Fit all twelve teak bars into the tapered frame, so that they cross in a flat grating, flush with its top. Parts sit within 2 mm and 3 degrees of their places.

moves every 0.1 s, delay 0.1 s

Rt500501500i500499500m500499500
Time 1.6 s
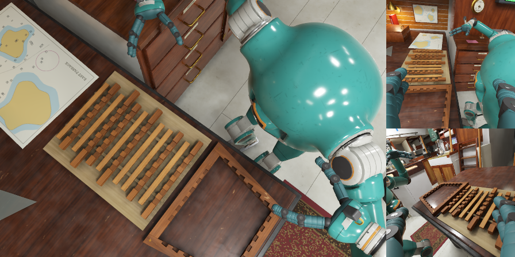C573 R475702376517522404403523488126t500425646i512574647m488574647e523718468 L564678272434538565569498572126t500575645i512426647m488426647e622725214

R500499500t500509500i500491500m500491500
R500498500t500512500i500488500m500488500
R500498500t500511500i500489500m500489500
Rt500508499i500490499m500490499
Rt500507500i500489500m500489500
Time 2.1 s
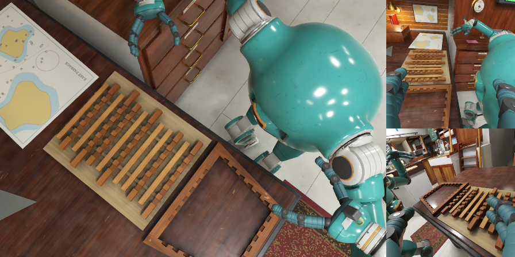C573 R475701376517522404403523488107t500437646i512561647m488561647e523718468 L564678272434538565569498572126t500575645i512426647m488426647e622725214

Rt500506500i500489500m500489500
Rt500506500i500488500m500488500
Rt500507500i500489500m500489500
Rt500507500i500489500m500489500
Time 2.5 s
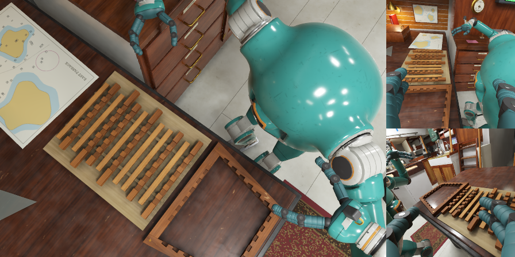C573 R475701376517522404403523488087t500444646i512548647m488548647e523718468 L564678272434538565569498572126t500575645i512426647m488426647e622725214

R500501498501499500500t500508500i500488500m500488500
R501504493503498499500t500509500i500488500m500488500
R501508486505496498500t500509500i500488500m500488500e484497496
R503512479509494498500t500509500i500488500m500488500e476497493
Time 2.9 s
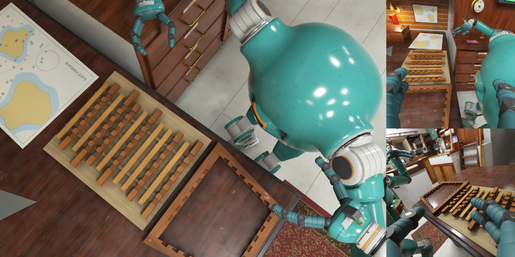C573 R476703373521526406404525486061t500455646i512534647m488534647e520717468 L564678272434538565569498572126t500575645i512426647m488426647e622725214

R504515474512492498500t500509500i500488500m500488500e468492490
R505518471516491499500t500512500i500488500m500488500e462485487
R505521471519492500500t500512500i500494500m500494500e460480484
R504523472522493502500t500512500i500494500m500494500e459476480
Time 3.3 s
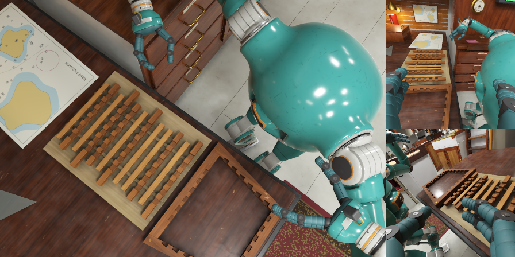C573 R478711361532546417407530481036t500467646i512521647m488521647e504711462 L564678272434538565569498572126t500575645i512426647m488426647e622725214

R502524476525495504500t500513500e461471479
R498523481527497507500t500504499i500495499m500495499e465464477
R494522488528500510500t500512495i500489496m500489496e470460478
R488517495527503513500t500503499i500499499m500499499e477455477
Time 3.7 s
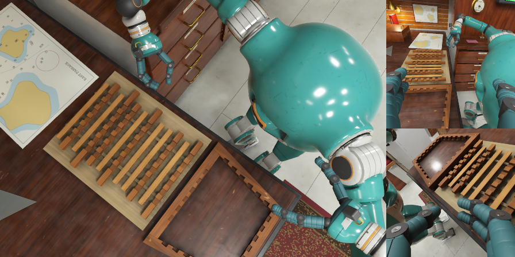C573 R477722353529577443405527488020t500478645i512515646m488515646e489696452 L564678272434538565569498572126t500575645i512426647m488426647e622725214

R483513501526506515500t500510497i500495498m500495498e484454479
R478508507524508517500t500498502i500506502m500506502e491454480
R475501512521510518500t500500501i500501501m500501501e498456483
R475496515518511517500t500497503i500505502m500505502
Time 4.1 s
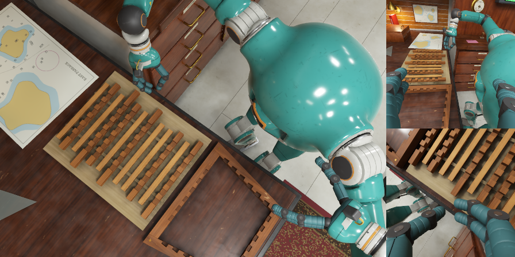C573 R469726355506595470400508503014t500483644i512514645m488514645e485676443 L564678272434538565569498572126t500575645i512426647m488426647e622725214

R476492516515510516500t500499501
R478491515512509515500e508470491
R482490513509508512500e509475493
R487491510506506509500e508482496
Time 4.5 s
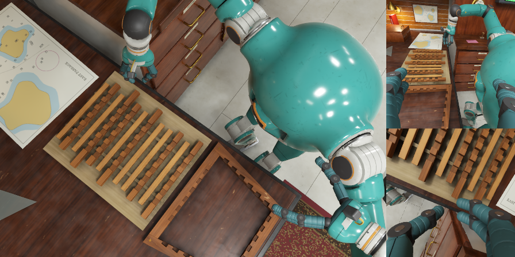C573 R458723362481598491403483518019t500481645i512518647m488518647e488663439 L564678272434538565569498572126t500575645i512426647m488426647e622725214

R492495507503504505500e505491498
R497498503501502502500e502496500
hold
hold
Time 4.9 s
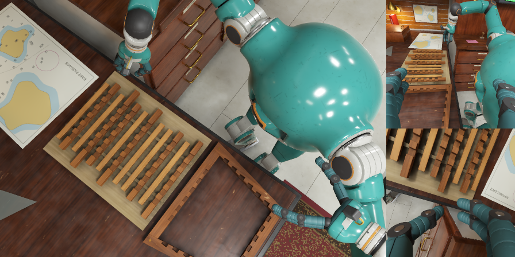C573 R455721364474596496406476522019t500481645i512518647m488518647e489661439 L564678272434538565569498572126t500575645i512426647m488426647e622725214

hold
hold
B497498509
B491494525
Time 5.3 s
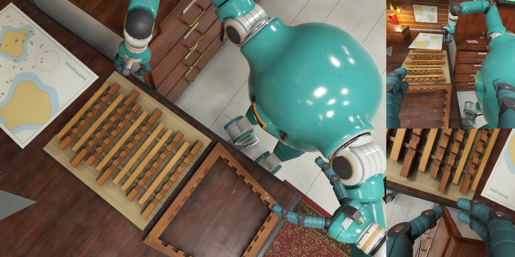C573 R455721362474597496405476520019t500481645i512518647m488518647e488661438 L565678272433538564568497573126t500575645i512426647m488426647e623725215

B485489542
B481485555
B479484562
B479484562
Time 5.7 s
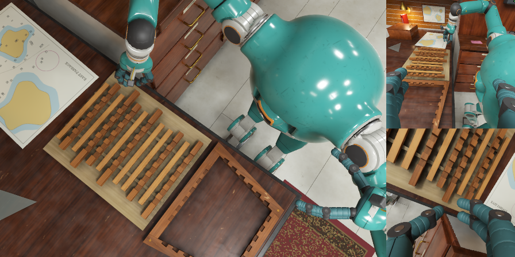C573 R459721350475597491403476504019t500481645i512518647m488518647e479660431 L582678279423538552555498583126t500575645i512426647m488426647e646725231

B481486556
B485489543
B491493526
hold
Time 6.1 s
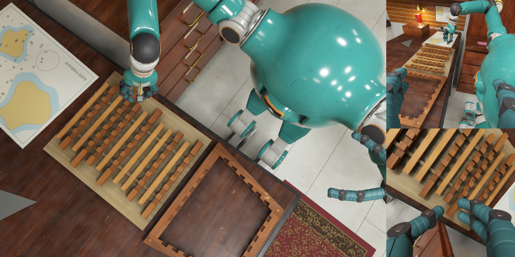C573 R462721342476596489403476494019t500481645i512518647m488518647e472660423 L592678286418538543545498589126t500575645i512426647m488426647e664725247

hold
hold
hold
hold
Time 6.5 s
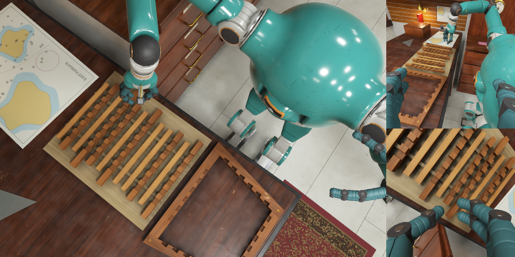C573 R462721342476597489403476494019t500481645i512518647m488518647e472661423 L592678285418538543546498589126t500575645i512426647m488426647e664725247

hold
hold
hold
R499501500499501500500
R496503501498503500500
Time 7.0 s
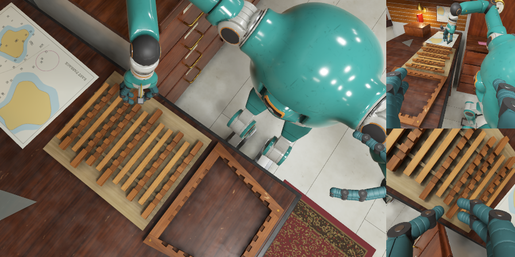C573 R461721342476596488403475495019t500481645i512518647m488518647e472661423 L592678285418538543546498589126t500575645i512426647m488426647e664725247

R493507501497505500500
R491510500496507500500e494516504
R491513498495510500500e492519504
R492516494493511499500e488527502
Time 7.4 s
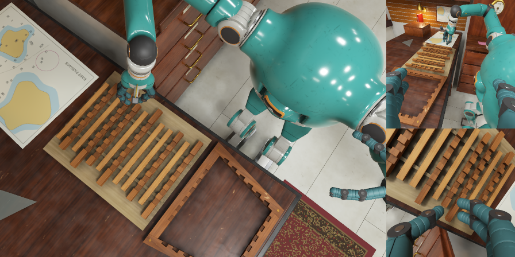C573 R457726341475596484403476509019t500481645i512518647m488518647e468669425 L592678285418538543546498589126t500575645i512426647m488426647e664725247

R493520490493511499500e485534498
R496522484492510499500e484539492
R500523477491509499500e484540486
R506523471491509499500e484538478
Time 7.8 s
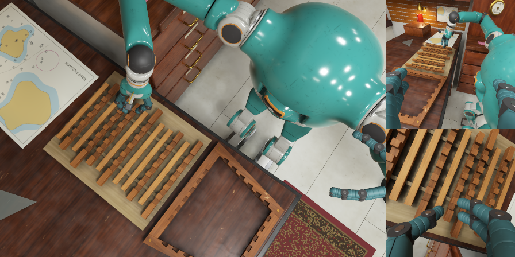C573 R456735333474594476405481525019t500481645i512518647m488518647e462685422 L592678285418538543546498589126t500575645i512426647m488426647e664725247

R512521463491507500500e483537470 Le500500500
R518518457491505501500e485533462
R524513454491503501500e487529458
R529509453490502501500e490524455
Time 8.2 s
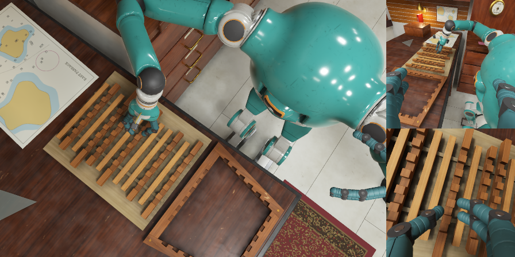C573 R463742316472590467407484534019t500481645i512518647m488518647e455700406 L592678285418538543546498589126t500575645i512426647m488426647e664725247

R532505455490501502500e494518452
R533500457490499503500e497511453
R533498462491498503500e499506457
R531496468492498503500e501502461
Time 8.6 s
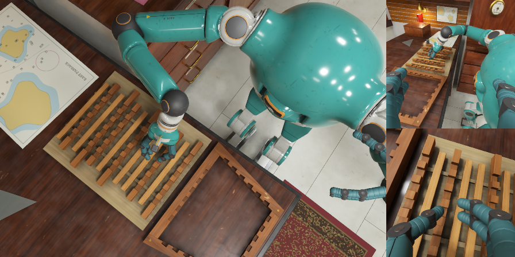C573 R478742298469584455408485536019t500481645i512518647m488518647e454705385 L592678285418538543546498589126t500575645i512426647m488426647e664725247

R528495474493498503500e503499465
R523495480494498503500e503498473
R516497486496498502500e502499482
R510498492e501499489
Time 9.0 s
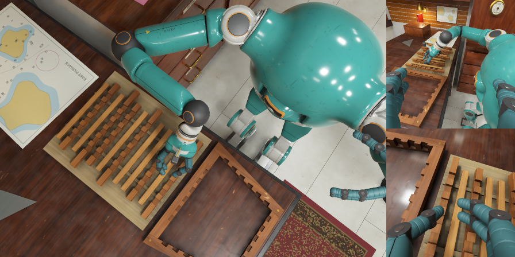C573 R488740288467578447408484535019t500481645i512518647m488518647e455705373 L592678285418538543546498589126t500575645i512426647m488426647e664725247

R504499497499499500500
hold
hold
R499510498499501500500
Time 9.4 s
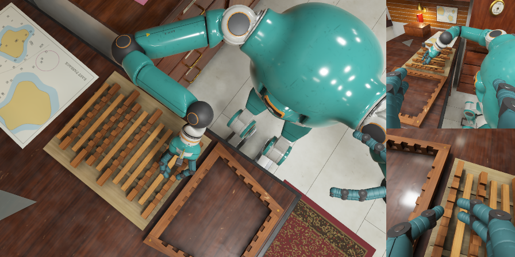C573 R489740287467577446407484534019t500481645i512518647m488518647e455705372 L592678285418538543546498589126t500575645i512426647m488426647e664725247

R498519497
R498522497
R499519498499500500500
R500515500
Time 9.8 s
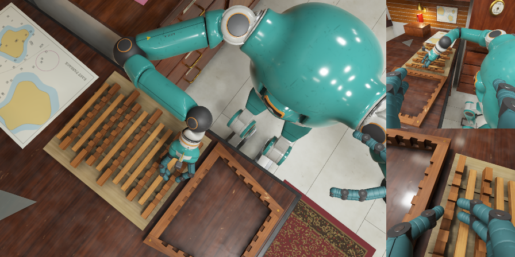C573 R488748286467577446408485535019t500481645i512518647m488518647e456710373 L592678285418538543546498589126t500575645i512426647m488426647e664725247

R500510500
R500507500
R500506500
R500505500
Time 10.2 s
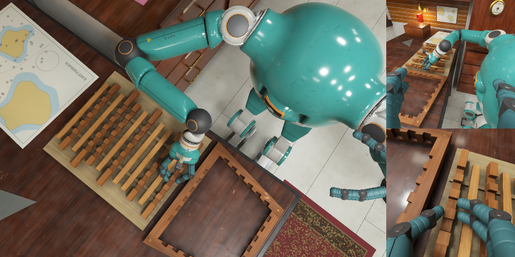C573 R488752286467577445408485535019t500481645i512518647m488518647e456712373 L592678285418538543546498589126t500575645i512426647m488426647e664725247

R500503500
R500502500
hold
hold
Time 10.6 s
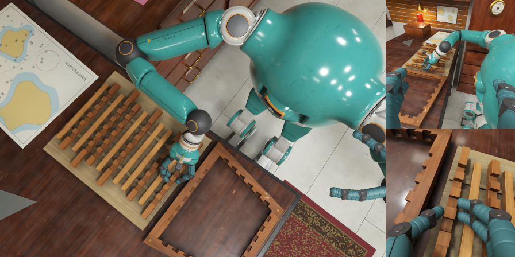C573 R488753286467577445408485535019t500481645i512518647m488518647e456713373 L592678285418538543546498589126t500575645i512426647m488426647e664725247

hold
Rt500503500m500496500
hold
Rm500496500
Rm500496500
Rt500502500m500495500
hold
Rt500503500m500494499
